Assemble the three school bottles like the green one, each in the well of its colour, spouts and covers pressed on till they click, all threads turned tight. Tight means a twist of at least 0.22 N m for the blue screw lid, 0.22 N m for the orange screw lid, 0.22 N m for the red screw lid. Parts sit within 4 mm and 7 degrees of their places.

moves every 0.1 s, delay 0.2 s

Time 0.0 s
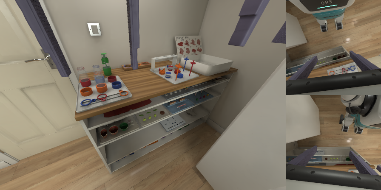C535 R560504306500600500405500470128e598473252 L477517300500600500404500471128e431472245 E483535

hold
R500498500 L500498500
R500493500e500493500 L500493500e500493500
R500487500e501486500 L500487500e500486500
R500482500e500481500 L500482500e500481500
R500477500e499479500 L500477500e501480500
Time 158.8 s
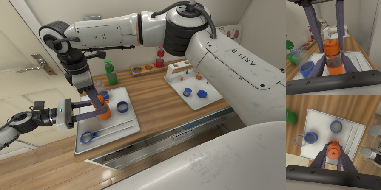C549 R447586318500600500546500411052e522514314 L450596320585527546547500412056e372560219 E480549

hold
R500500500500496500500
R500500500500477500500
R500500500500458500500
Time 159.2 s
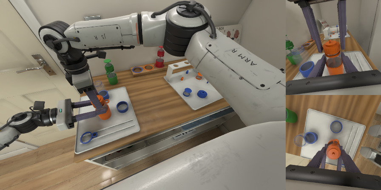C549 R446586318500600500547500412062e522514314 L450596320585527546547500412056e372560219 E480549

R500500500500449500500
R500500500500447500500
R500500500500447500500
R500500500500447500500
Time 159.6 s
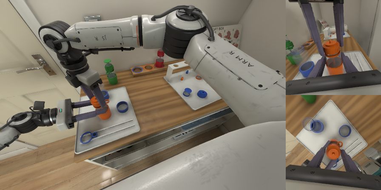C549 R446586318500600500590500457062e522516314 L450596320585527546547500412056e372560219 E480549

R500500500500447500500
R500500500500448500500
R500500500500448500500
R500500500500447500500
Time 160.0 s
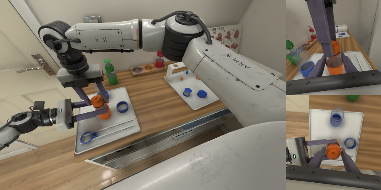C549 R446586318500600500589500545062e522519315 L450596320585527546547500412056e372560219 E480549

R500500500500447500500
R500500500500447500500
R500500500500447500500
R500500500500447500500
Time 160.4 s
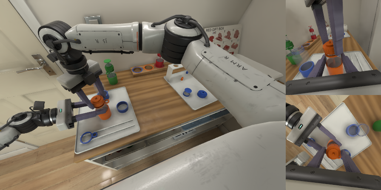C549 R446586318500600500528500596062e521521315 L450596320585527546547500412056e372560219 E480549

R500500500500447500500
R500500500500447500500
R500500500500447500500
R500500500499447500500
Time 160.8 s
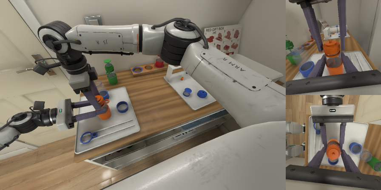C549 R446586318500600500449500586062e522522315 L450596320585527546547500412056e372560219 E480549

R500500500499448500500
R500500500500448500500
R500500500500447500500
R500500500500447500500
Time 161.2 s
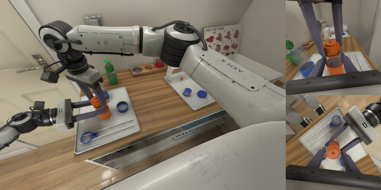C549 R446586318500600500405500532062e522523315 L450596320585527546547500412056e372560219 E480549

R500500500500447500500
R500500500500447500500
R500500500500447500500
R500500500500451500500
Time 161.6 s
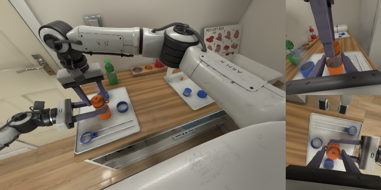C549 R447586318500600500417500444062e522524316 L450596320585527546547500412056e372560219 E480549

R500500500500470500500
R500500500501490500500
hold
R500500500500500500486
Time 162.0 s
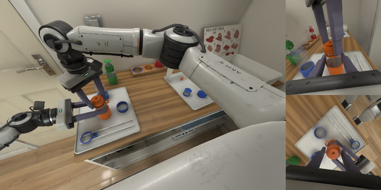C549 R447586318500600500452500412062e521525316 L450596320585527546547500412056e372560219 E480549

hold
hold
hold
R500500500500500500493
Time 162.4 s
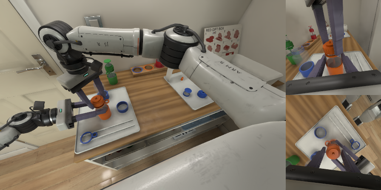C549 R447586318500600500452500412053e522525316 L450596320585527546547500412056e372560219 E480549

hold
hold
R500500500500500500504
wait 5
R500502500
R500504500500504500500
R500504500500523500500
R500504500500542500500
R500504500500550500500
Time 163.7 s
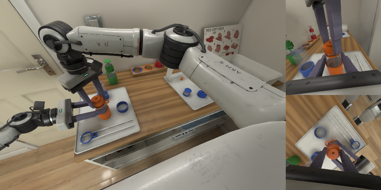C549 R446586318500600500450500413052e521525316 L450596320585527546547500412056e372560219 E480549

R500504500500552500500
R500504500500553500500
R500503500500553500500
R500503500500553500500
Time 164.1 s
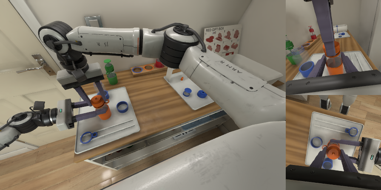C549 R446586318500600500403500476052e521524316 L450596320585527546547500412056e372560219 E480549

R500503500500553500500
R500503500500552500500
R500503500500552500500
R500503500500553500500
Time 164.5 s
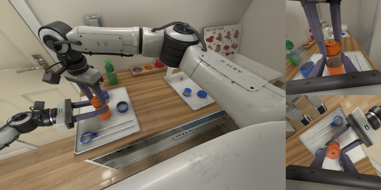C549 R446586318500600500415500553052e521523315 L450596320585527546547500412056e372560219 E480549

R500503500500553500500
R500503500500553500500
R500502500500553500500
R500502500500552500500
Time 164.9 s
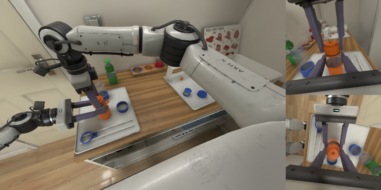C549 R446586318500600500469500595052e521523315 L450596320585527546547500412056e372560219 E480549

R500502500500552500500e499493499
R500502500500553500500
R500502500501553500500
R500502500501552500500
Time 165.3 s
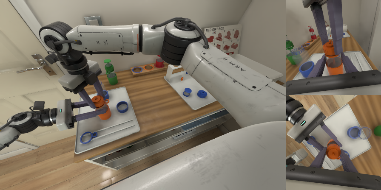C549 R446587318500600500556500583052e522520315 L450596320585527546547500412056e372560219 E480549

R500502500500552500500
R500502500500552500500
R500501500500551500500
R500501500500542500500
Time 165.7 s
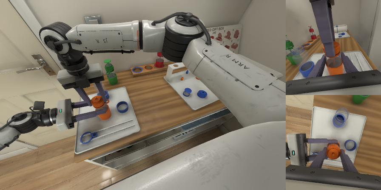C549 R446587318500600500596500528052e522519315 L450596320585527546547500412056e372560219 E480549

R500501500500531500492
R500501501500517500500
hold
R500501501500503500500
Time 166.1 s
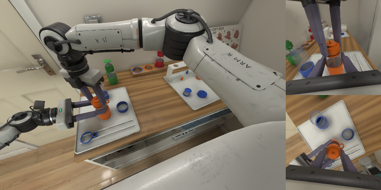C549 R447587318500600500594500466053e522517314 L450596320586527544546500411056e372560220 E480549

R500501500500503500504
hold
hold
R499501500500501500514
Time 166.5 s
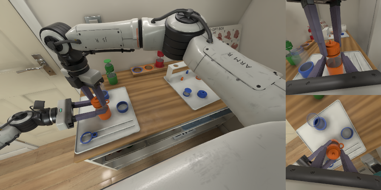C549 R447587318500600500593500463052e522517314 L450596320586527544546500411056e372560220 E480549

hold
R500500500
hold
R500494500
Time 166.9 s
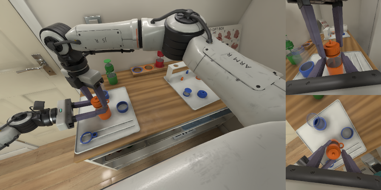C549 R446587318500600500593500463066e521517314 L450596320585527546547500412056e372560219 E480549

R500484500
R500479500
R500480500
R506482503
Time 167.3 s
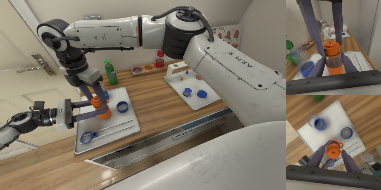C549 R446582318500600500593500462066e522515314 L450596320585527546547500412056e372560219 E480549

R515485507500498500500
R528490514501495500500
R543497522501493499500
R553502527501492499465
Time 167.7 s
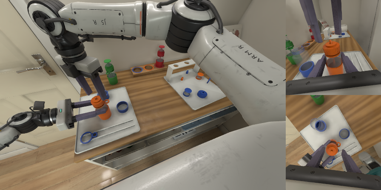C549 R451575320500600500593500464066e529511316 L450596320585527546547500412056e372560219 E480549

R557506529501491499500
R558509529501491499500
R558511529500491499500
R557512529501491499500
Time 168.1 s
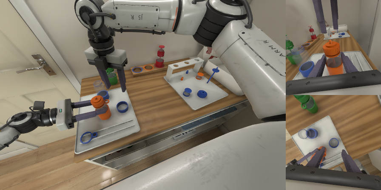C549 R475576332500600503597501477066e552513322 L450596320585527546547500412056e372560219 E480549

R557512529501491499500
R557513529501491499500
R557515529501491500500
R557515529501491500500
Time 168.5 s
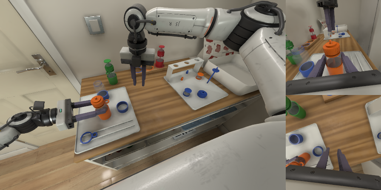C549 R497581344500600504599500489031e570516322 L450596320585527546547500412056e372560219 E480549

R557515529501491499500
R556516529502491499500e533508486
R556517529502491500500e529507486
R556518529502491500500
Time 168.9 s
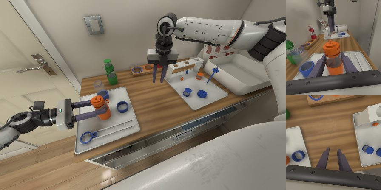C549 R523588357499600505600501503031e589522317 L450596320585527546547500412056e372560219 E480549

R555520529501491500500
R555521529501491500500
R554521529502491500500
R552523527502491500500
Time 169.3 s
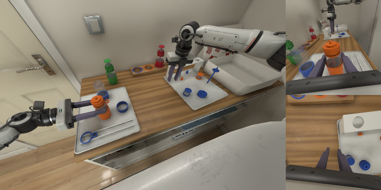C549 R548596370498600507599501517031e601527311 L450595320585527546547500412056e372560219 E480549

R547525524502491500500
R537524519502493499500 L500500500
R524520513501495499500
R511514507501497500500
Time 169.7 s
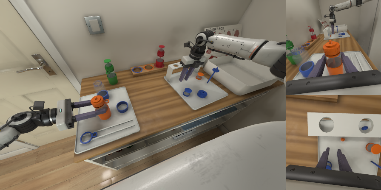C549 R574608382496600508595501531031e605533308 L450595320585527546547500412056e372560219 E480549

R503506502
hold
R500499500
hold
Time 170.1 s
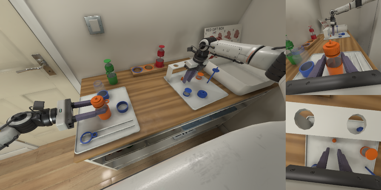C549 R578613385496599509594500535031e605534308 L450595320585527546547500412056e372560219 E480549

R498500505
R493501512
R490502517
R490502520
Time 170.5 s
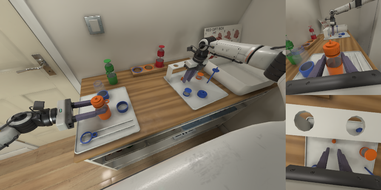C549 R578613387496599509594500535031e604534309 L450595320585527546547500412056e372560219 E480549

R492504516
R495507509
R499507504
hold
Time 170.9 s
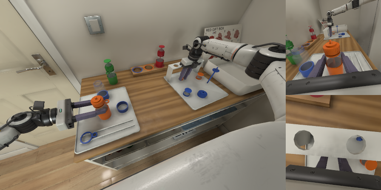C549 R574614394496600509594500535031e594536315 L450595320585527546547500412056e372560219 E480549

hold
R500500500500500500478
hold
hold
hold
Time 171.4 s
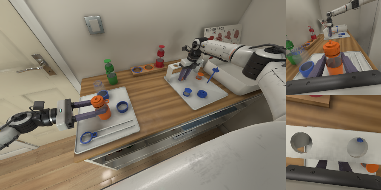C549 R574616394496599509594500535031e593537316 L450595320585527546547500412056e372560219 E480549

hold
hold
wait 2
R504494492e511492495
R506489482500499500500
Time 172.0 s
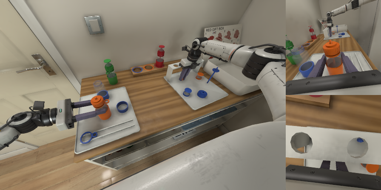C549 R574616394496599509594500535016e593537316 L450595320585527546547500412056e372560219 E480549

R502488469500498500500
R494489458500497500500
R475485457499496500500
R457481461499494500500
